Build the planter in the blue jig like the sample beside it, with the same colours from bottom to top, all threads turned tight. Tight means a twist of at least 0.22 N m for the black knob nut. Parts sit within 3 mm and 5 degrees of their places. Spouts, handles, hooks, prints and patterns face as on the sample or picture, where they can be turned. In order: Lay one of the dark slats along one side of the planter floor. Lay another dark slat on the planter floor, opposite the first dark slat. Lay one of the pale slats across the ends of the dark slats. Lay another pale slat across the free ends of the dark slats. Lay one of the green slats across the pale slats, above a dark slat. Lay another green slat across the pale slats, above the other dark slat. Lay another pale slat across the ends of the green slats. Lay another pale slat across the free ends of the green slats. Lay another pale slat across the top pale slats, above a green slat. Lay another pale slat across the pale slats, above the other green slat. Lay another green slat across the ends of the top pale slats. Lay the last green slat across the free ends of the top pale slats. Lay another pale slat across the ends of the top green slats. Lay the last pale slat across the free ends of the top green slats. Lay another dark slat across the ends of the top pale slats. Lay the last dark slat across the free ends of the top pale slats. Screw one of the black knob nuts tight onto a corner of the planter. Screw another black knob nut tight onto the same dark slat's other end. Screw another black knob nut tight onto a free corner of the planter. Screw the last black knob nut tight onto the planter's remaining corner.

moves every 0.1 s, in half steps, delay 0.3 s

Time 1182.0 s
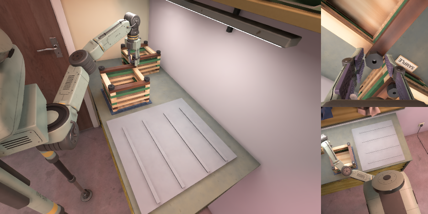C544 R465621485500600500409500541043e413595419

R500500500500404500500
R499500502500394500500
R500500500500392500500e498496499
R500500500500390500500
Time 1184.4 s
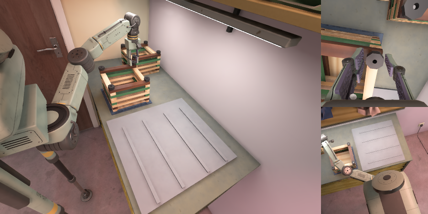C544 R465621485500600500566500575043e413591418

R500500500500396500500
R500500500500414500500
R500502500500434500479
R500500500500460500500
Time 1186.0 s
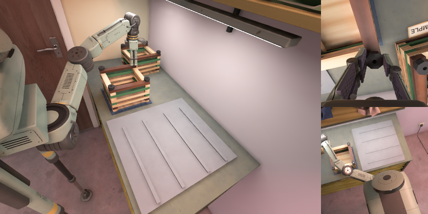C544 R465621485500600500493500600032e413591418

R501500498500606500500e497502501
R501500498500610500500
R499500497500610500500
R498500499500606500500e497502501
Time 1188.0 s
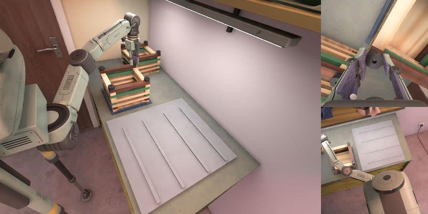C544 R465621485500600500431500428032e413595419

R500500500500604500500
R500500500500588500500e501496498
R500500500500566500511
R499500502500542500500
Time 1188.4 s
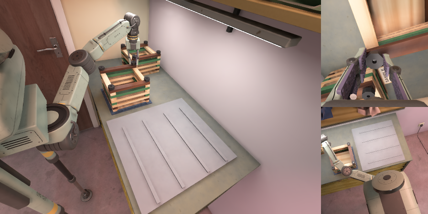C544 R465621485500600500400500499032e413595420

R500500500500520500500
hold
hold
hold
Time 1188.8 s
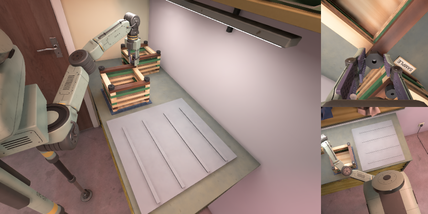C544 R465621485500600500408500540042e413595419

R500500500500476500500
R500500500500448500500
R500500500500422500500
R500500500500404500500e498496499
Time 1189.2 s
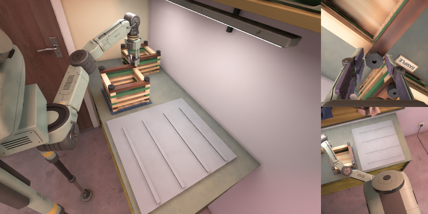C544 R465621485500600500408500540043e413595419

R500500500500396500500
R500500500500394500500
R500500500500392500500e500494500
R500500500499392502500
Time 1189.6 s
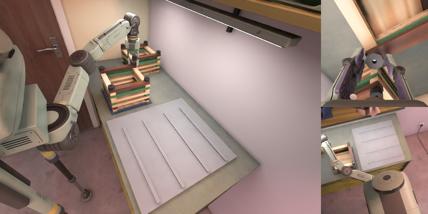C544 R465621485500600500402500480043e413595419

R500498500500392500500
R500500500500394500500e498496499
R499500502500394500500
R500500500500394500500
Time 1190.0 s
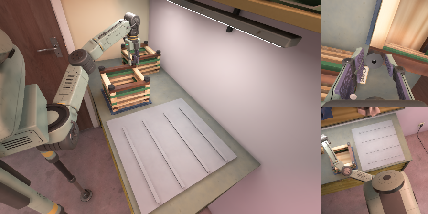C544 R465621485500600500446500416043e413594419

R501500498500394500500e498498499
R500500500500392500500
R500500500500392500500
R500500500500392500500e499494497
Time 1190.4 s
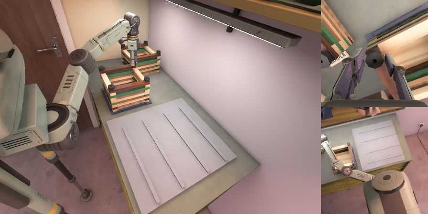C544 R465621485500600500521500402043e413594419

R500500500500394500500
R498498499500392500500
R500502500500392500500e500496500
R500502500500394500500
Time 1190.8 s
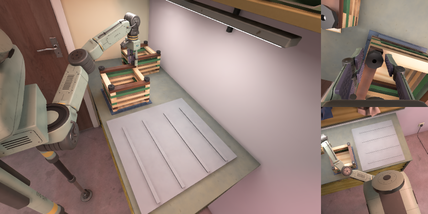C544 R465621485500600500584500446043e412593419

R500500500500394500500
R499500502500392500500e501496498
R500500500500394500500
R500500500500394500500
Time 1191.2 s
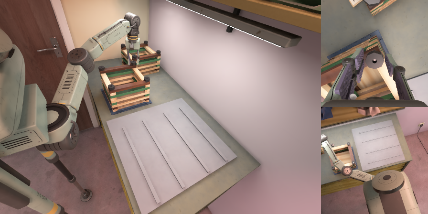C544 R465621485500600500597500523043e412592419

R500500500500392500500e501492496
R500500500500394500500
R500498500500394500500
R500500500500396500500
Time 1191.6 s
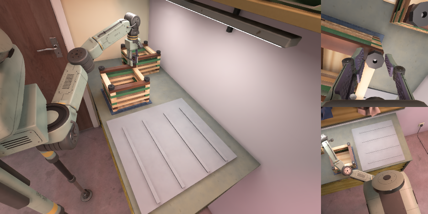C544 R465621485500600500552500585043e413591418

R500500500500412500500e498492496
R500500500500436500479
R500500500500460500500
R500500500500480500500
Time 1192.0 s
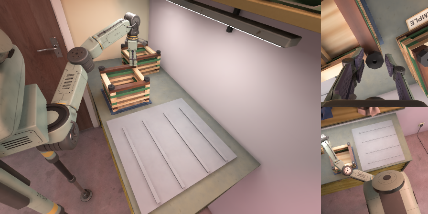C544 R465621485500600500478500597043e413590418

R500500500
hold
hold
hold
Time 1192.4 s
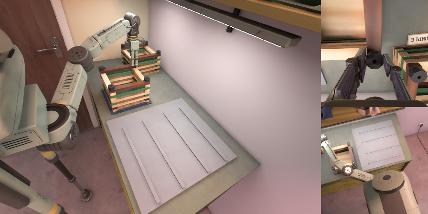C544 R465621485500600500454500589033e413590418

hold
R500500500500524500500
R500500500500552500500
R500500500500576500500
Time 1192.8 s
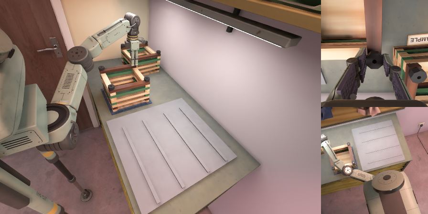C544 R465621485500600500454500589032e413590418

R500500500500596500500e498502499
R500500500500604500500
R500500500500606500500
R500500500501606498500
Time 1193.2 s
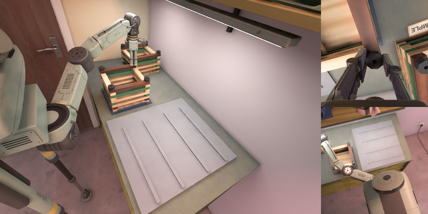C544 R465621485500600500495500600032e413591418

R500500500500608500500e497500498
R500500500500606500500
R500500500500606500500
R498500499500608500500
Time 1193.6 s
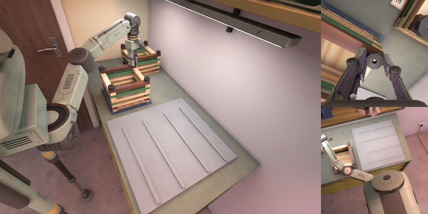C544 R465621485500600500568500573032e413592418

R498500499498606499500e498498499
R498500499498606499500
R498500499500606500500
R498500499500608500500
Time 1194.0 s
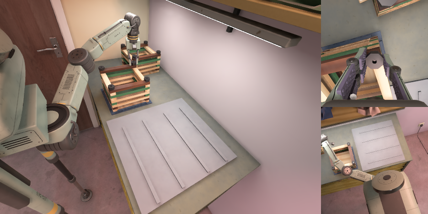C544 R465621485500600500600500503032e413592419

R498500499498606499500e500502500
R498500499500608500500
R498500499500608500500
R498500499499606502500
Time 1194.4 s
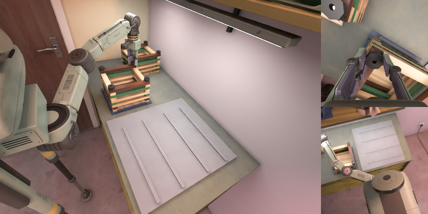C544 R465621485500600500573500432032e412593419

R498500499499606502500e503496499
R498500499499604502500
R498500499499606502500
R498500499499608502500
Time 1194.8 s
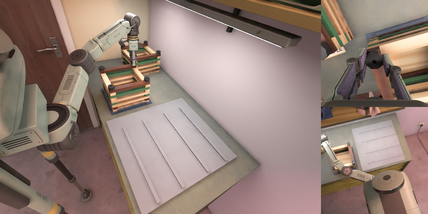C544 R465621485500600500502500400032e412594419

R498500499499608502500e503500499
R498500499500608500500
R498500499500606500500
R500500500500606500500e503500499
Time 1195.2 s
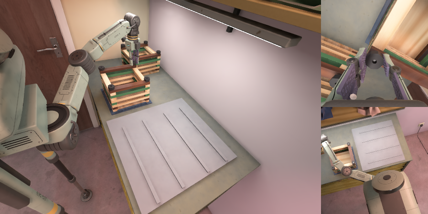C544 R465621485500600500430500428032e412595419

R500500500500606500500
R500500500500586500500
R500500500500566500511
R500500500500540500500
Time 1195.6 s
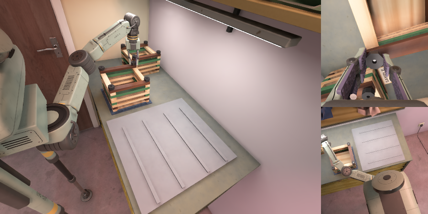C544 R465621485500600500400500499032e413595419

R500500500500520500500
hold
hold
hold
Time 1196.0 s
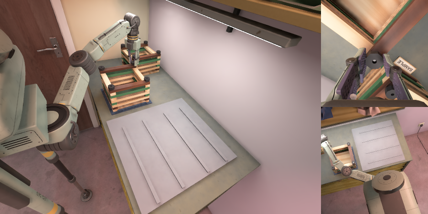C544 R465621485500600500408500540040e413596420

hold
R500500500500476500500e497492498
R500500500500448500500
R498498499502422501500
R500500500500404500500
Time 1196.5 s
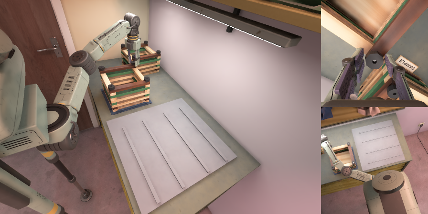C544 R465621485500600500408501540043e413595419

R500500500500394500500e501496498
R500500500500394500500
R500500500500394500500
R500500500500394500500e500496500
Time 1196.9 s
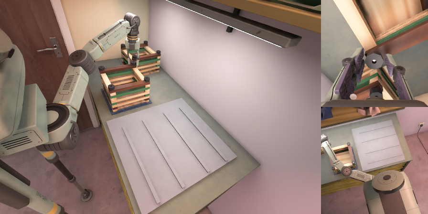C544 R465621485500600500402500480043e413595419

R500500500500394500500
R500500500500394500500
R500500500500394500500e501496498
R500500500500392500500
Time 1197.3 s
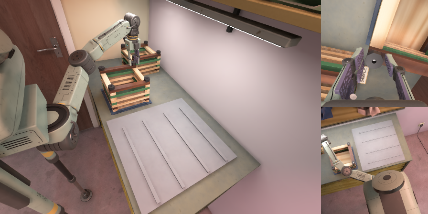C544 R465621485500600500446500416043e412594419

R500500500500396500500
R500500500500396500500e499494497
R500500500500394500500
R500498500500392500500
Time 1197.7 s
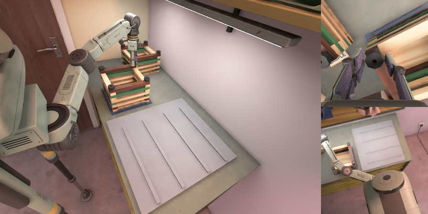C544 R465621485500600500521500402043e413594419

R500500500500394500500
R500502500500392500500e498494499
R500500500500392500500
R500498500500394500500
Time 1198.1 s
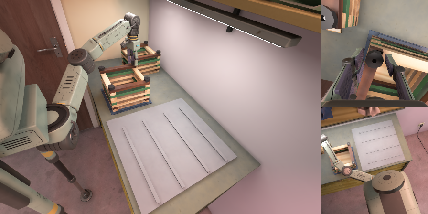C544 R465621485500600500584500445043e413593419

R500502500500396500500e498496499
R500502500500394500500
R500500500500392500500
R500500500500396500500e499496497
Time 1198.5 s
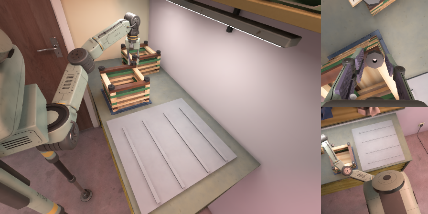C544 R465621485500600500598500521043e413592419

R500500500500412500500
R500498500500434500479
R500498500500460500500
R500500500500482500500
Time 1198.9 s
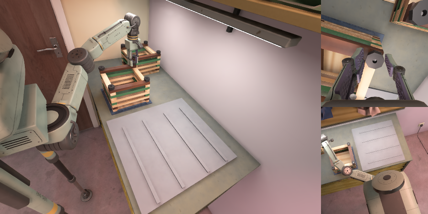C544 R465621485500600500556500583043e412592418

R500500500500494500500
hold
hold
R498500499500524500500
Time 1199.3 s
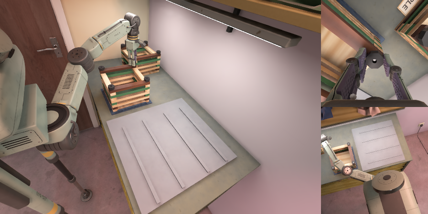C544 R465621485500600500533500594033e413592418

R498500499500550500500
R500500500500574500500e498500499
R500500500500592500500
R500500500500600500500
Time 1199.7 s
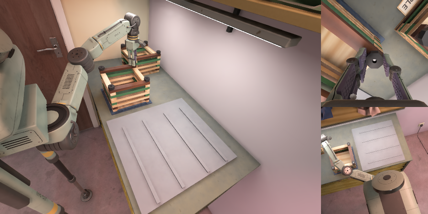C544 R465621485500600500543500590032e413592418

R500500500500604500500e498504499
R500500500500602500500
R500500500500602500500
R500500500500600500500e497500498
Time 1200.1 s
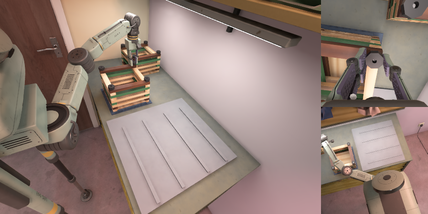C544 R465621485500600500590500544032e413592419

R500500500500604500500
R500500500500602500500
R500500500500600500500
R500500500500600500500e498498499
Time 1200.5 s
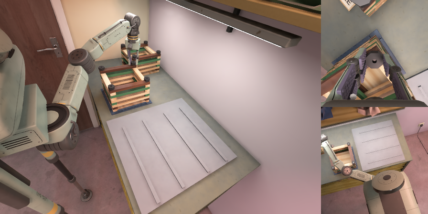C544 R465621485500600500595500470032e413593419

R500500500500600500500
R500500500500604500500
R500500500498602499500
R500500500500600500500e500500500
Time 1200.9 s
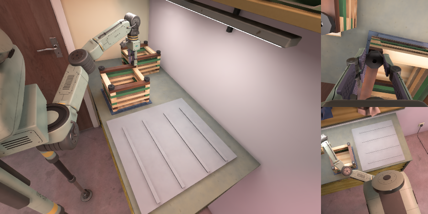C544 R465621485500600500549500413032e412593419

R500500500500600500500
R500500500500594500500
R500500500500590500500e499502502
R500500500499584502500
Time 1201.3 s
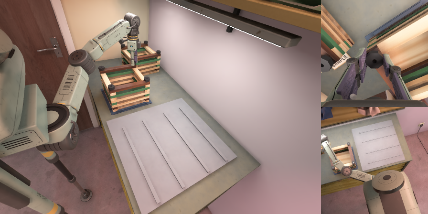C544 R465621485500600500476500403032e412594419

R500500500499578502500
R500500500499574502500e502498497
R500500500499572502500
R498500499499564502500
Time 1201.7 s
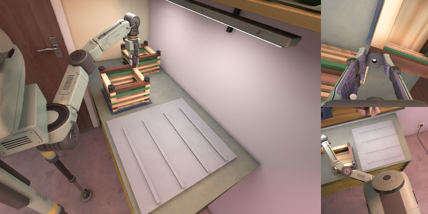C544 R465621485500600500423501436032e412595420

R500500500500554500500
R500500500500532500500
hold
hold
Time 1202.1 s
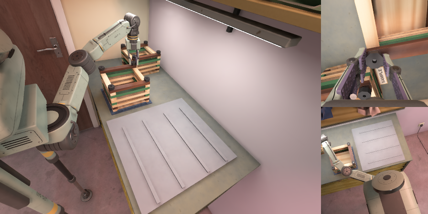C544 R465621485500600500402500479032e413595420

R498500499500504500513
hold
hold
hold
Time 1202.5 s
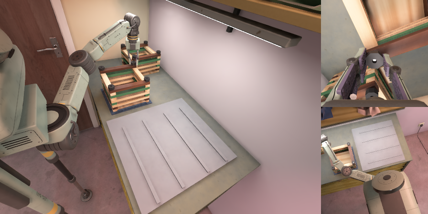C544 R465621485500600500401500488032e413595420

hold
R500500500
R500500500500500500500
hold
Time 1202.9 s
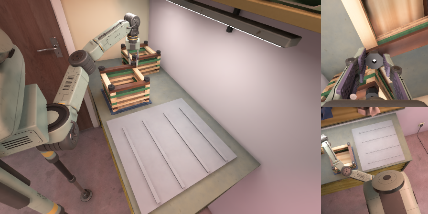C544 R465621485500600500401500489041e412595420

R500498500
R500492500
R501482498500500500525
R506464492
R512454479
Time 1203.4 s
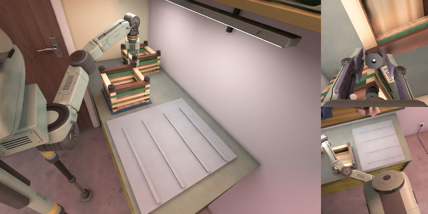C544 R465621485500600500401500489045e413595419

R528464451e491478492
R541484424e471490497
R547494411e469496499
R551496406e480502501
